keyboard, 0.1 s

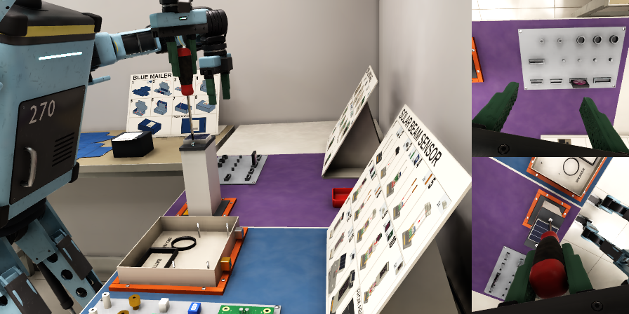R -119 77 990, 0 100 2, -87 1 -49, 29. L -63 189 1292, 1 100 1, 43 -1 90, 75. Base. Camera 428, -2 28 96, 100 9 0

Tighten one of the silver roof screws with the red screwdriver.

R> q11 x28
